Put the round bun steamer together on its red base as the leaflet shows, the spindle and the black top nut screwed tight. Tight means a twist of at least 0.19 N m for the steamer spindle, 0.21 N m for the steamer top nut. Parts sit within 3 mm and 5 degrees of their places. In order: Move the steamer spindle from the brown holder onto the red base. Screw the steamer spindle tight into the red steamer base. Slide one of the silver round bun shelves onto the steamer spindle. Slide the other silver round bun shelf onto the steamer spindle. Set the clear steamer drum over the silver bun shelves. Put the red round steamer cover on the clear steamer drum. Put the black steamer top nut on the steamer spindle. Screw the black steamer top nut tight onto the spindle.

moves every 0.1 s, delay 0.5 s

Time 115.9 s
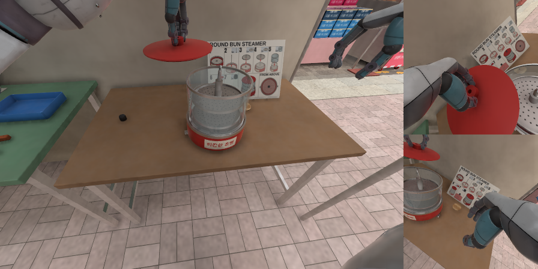C547 R604544358483598495471500596055t521521653i534595655m509596654e670558257 L480534393500600500478500403031t522469653i534418654m509416654e398529296

L529505482e514500506
L521508487e509502504
L513508492
R500499500 L506505496
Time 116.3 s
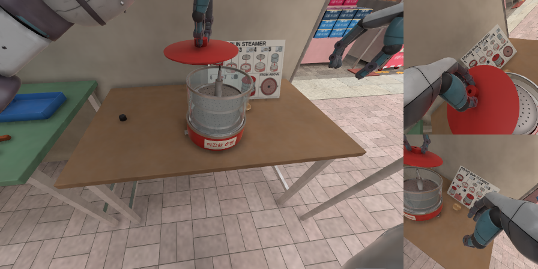C547 R604544358483598495471500596055t521521653i534595655m509596654e670558257 L500532381500600500478500403031t522469653i534418654m509416654e406527300

hold
hold
hold
L500499499
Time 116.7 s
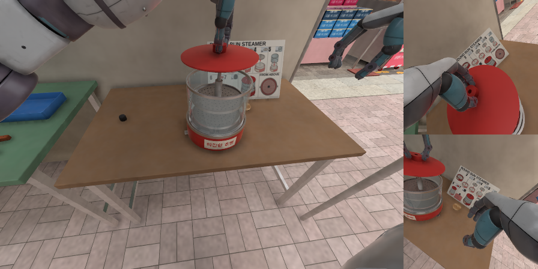C547 R604544358483598495471500596055t521521653i534595655m509596654e670558257 L513535374500600500478500403031t522469653i534418654m509416654e411526302

L499500498501500501500
L499501497
L498500496501500501500
L499501497501500501500
L499502499
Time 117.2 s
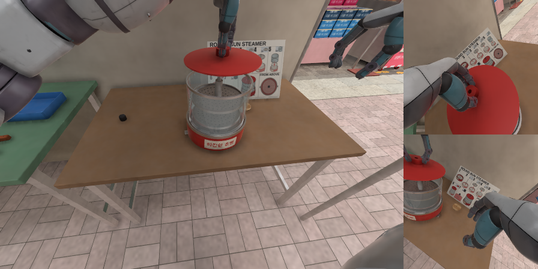C547 R604544358483598495471500596055t521521653i534595655m509596654e670558258 L514536373500600499477499403031t522469653i534418654m509416654e412527303

L500504500
L499504500
L500504500
L500503500
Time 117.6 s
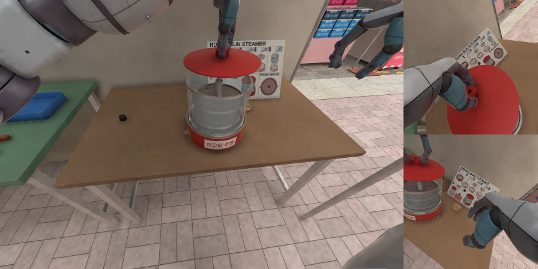C547 R604544358483598495471500596055t521521653i534595655m509596654e670558257 L514537372499600500477500403031t522469653i534418654m509416654e411527302

L500504499
L500504499
L500503500
L500501500
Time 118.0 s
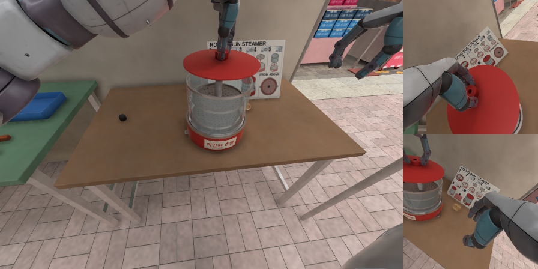C547 R604544358483598495471500596055t521521653i534595655m509596654e670558257 L514538371498600501478501403031t522469653i534418654m509416654e411528302

hold
hold
hold
L500503500
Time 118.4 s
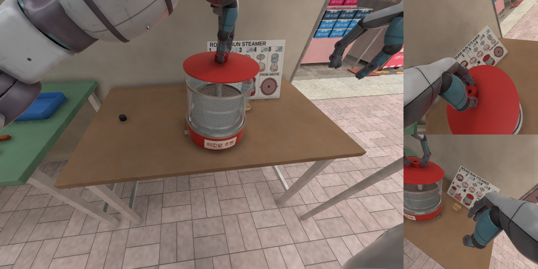C547 R604544358483598495471500596055t521521653i534595655m509596654e670558257 L514540371498600501478501403031t522469653i534418654m509416654e410529302

L500508500
L500514500
L500516500
L500517500
L500515499
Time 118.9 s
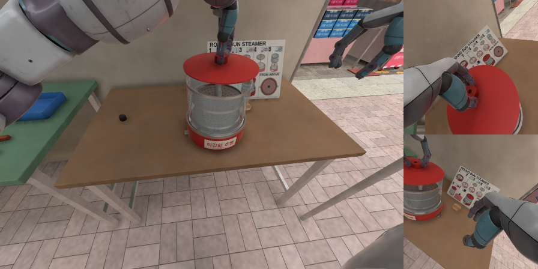C547 R604544358483598495471500596055t521521653i534595655m509596654e670558257 L514541371498600501478501403031t522469653i534418654m509416654e410530302

L500513499e498505499
L500509499e498503499
Le498501499
hold
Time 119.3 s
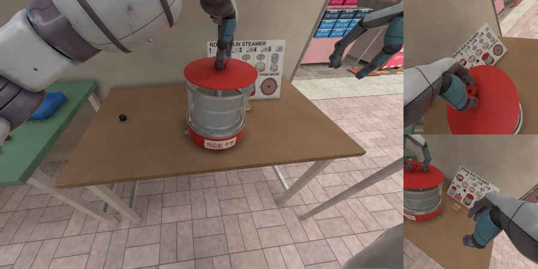C547 R604544358483598495471500596055t521521653i534595655m509596654e670558257 L514545372498600501477501403031t522469653i534418654m509416654e410533302

hold
L500501500t503479494i498511497m500510496
Lt501493499i499504499m500503499
Lt500501500i500499500m500499500
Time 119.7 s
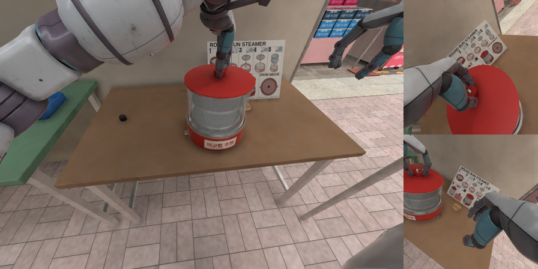C547 R604544358483598495471500596055t521521653i534595655m509596654e670558257 L514552372498600501478501403031t522469653i534418654m509416654e409536302

L500500500
Lt500501500i500499500m500499500
L500499500
L500496500t500502500i500497500m500497500
L500491500t500506500i500492500m500493500
L501486500t500508500i499491500m500492500
L500482500t500505500i499494500m500496500
L499478500
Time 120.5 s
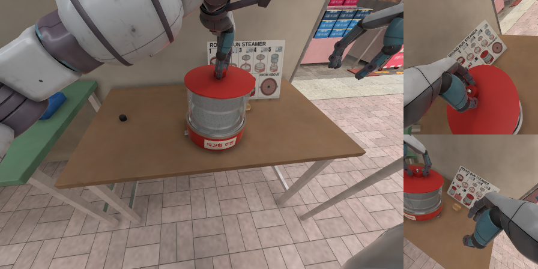C547 R604544358483598495471500596055t521521653i534595655m509596654e670558257 L514552372498600501478501403036t522471653i534415655m509414654e408536302

L494475501
L483480503
L470487506e481493491
L459496507500501499500
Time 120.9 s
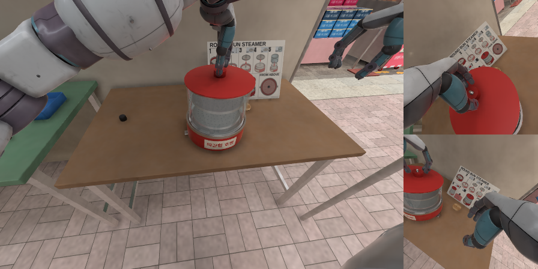C547 R604544358483598495471500596055t521521653i534595655m509596654e670558257 L514548372498600501478501403050t522477653i534407655m509406655e409535302

L453500508500502499500
L450510508499502500500
L448516509499502500500
L448523509e466519479
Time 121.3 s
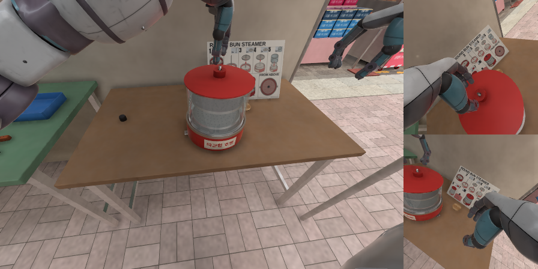C547 R604545358483598495471500596055t521521653i534595655m509596654e669558258 L511540372498600501477501403051t522478653i534406655m509407655e408530302

L447526509500502500500e466519477
L449528509500502500500e469520477
L449530509500502500500e472523477
L450532509e474522477
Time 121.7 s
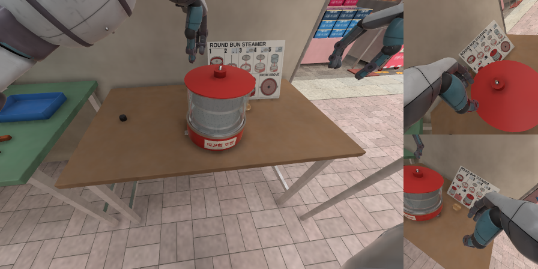C547 R604544358483598495471500596055t521521653i534595655m509596654e670558257 L491541376499600501475501403051t522478653i534406655m509407655e397533296

L451533509499502500500e476521477
L452533508e478520477
L452533508500502499500e480519478
L452534508
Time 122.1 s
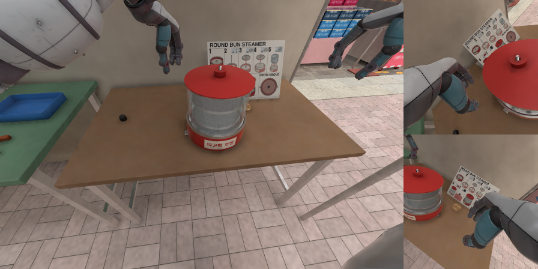C547 R604544358483598495471500596055t521521653i534595655m509596654e670558257 L470552379499600501473500404051t522478653i534406655m509407655e383541287

L452535508500502500500
L453535508500502500500
L453535508500502500500
L453536508500502500500
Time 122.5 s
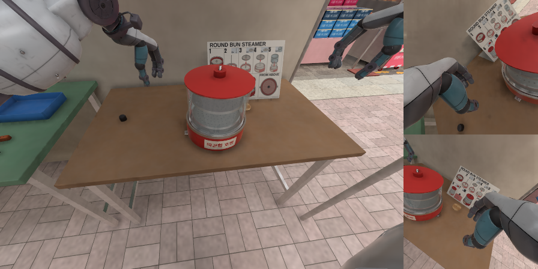C547 R604545358483598495471500596055t521521653i534595655m509596654e670558257 L450565383499600500470500405051t522478653i534406655m509407655e373550278

L453536508500502500500e491513484
L456537507e492512486
L458536507500501500500
L464534506500501500500
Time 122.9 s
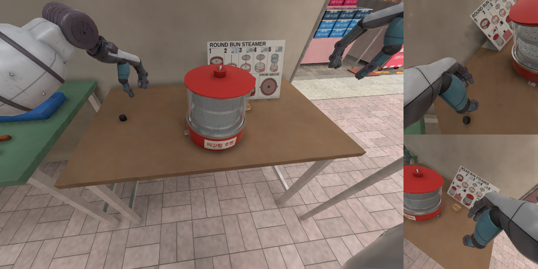C547 R604544358483598495471500596055t521521653i534595655m509596654e670558257 L430579386500600500467500405051t522478653i534406655m509407655e367558269

L472528505
L481524503
L488518502
L495511501
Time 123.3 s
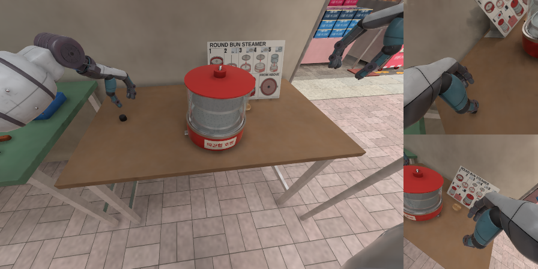C547 R604544358483598495471500596055t521521653i534595655m509596654e670558257 L412593389500600500465500406051t522478653i534406655m509407655e363563263

hold
L500499500
hold
hold
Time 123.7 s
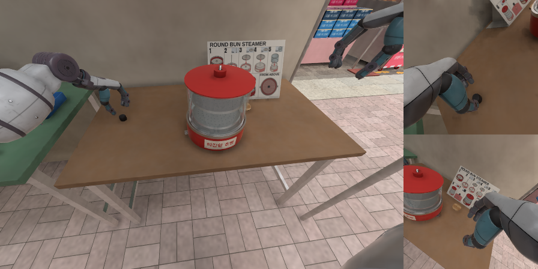C547 R604544358483598495471500596055t521521653i534595655m509596654e670558258 L401604391500600500464500407051t522478653i533406655m509407655e362568260

L499507500t500495500i500504500m500504500
L498514501t500494500i500505500m500505500
L498522501i500505500m500505500
L499523501t500493499m500503499e501507498
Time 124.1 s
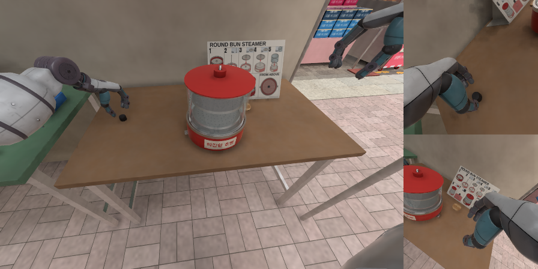C547 R604544358483598495471500596055t521521653i534595655m509596654e670558258 L400606391500600500464500407051t522478653i533406655m509407655e362570259

L500521500t499500500m500501500
L500514500t500497500i500502500m500502500
L500508500t500502501i500501500m500500501
Lt500501500
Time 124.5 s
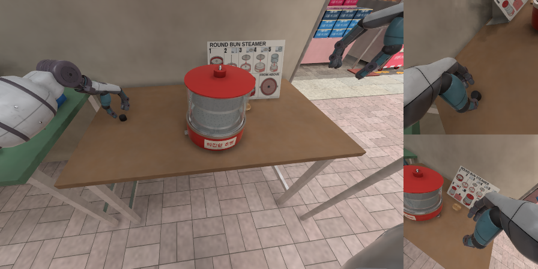C547 R604544358483598495471500596055t521521653i534595655m509596654e670558258 L400610392500600500465500407042t522473653i533410655m509411655e363571259

L500500500m500499500
hold
hold
Lt500497500i500504500m500504500
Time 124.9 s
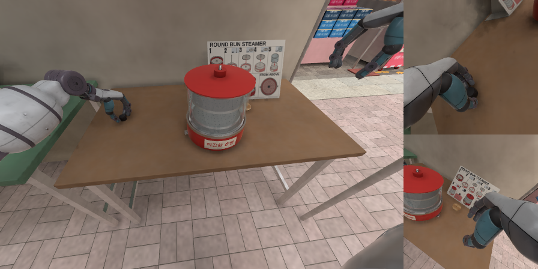C547 R604544358483598495471500596055t521521653i534595655m509596654e670558258 L400617392500600500464500407037t522470653i533413655m509413654e363574258

L500499500t500495500i500505500m500505500
Li500505500m500505500
Lt500496500i500505500m500505500
Lt500497500i500505500m500505500
Lt500497500i500505500m500505500
Lt500501500i500501500m500502500
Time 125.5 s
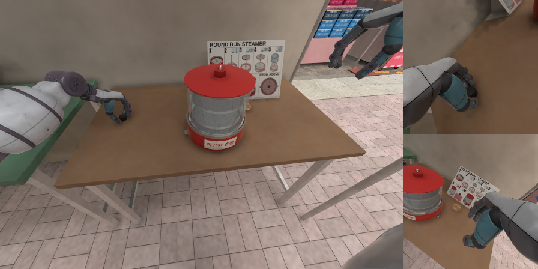C547 R604544358483598495471500596055t521521653i534595655m509596654e670558258 L400617392500600500465500407035t522470653i533415655m509414655e363574258

Lt501490498i499505499m500504498
Lt502479494i499509497m500509496
Lt503470490i498514495m499512494
Lt502472491m499512495
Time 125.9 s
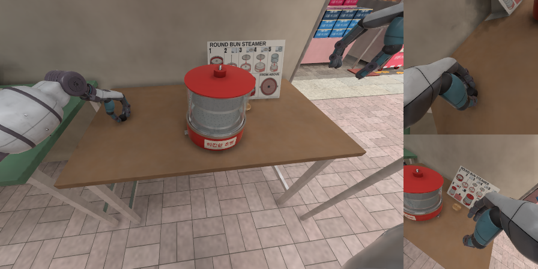C547 R604544358483598495471500596055t521521653i534595655m509596654e670558258 L400617392500600500465500407025t522466653i534420655m509420655e363574258

Li498515495m499514495
Lt502473491
hold
hold
hold
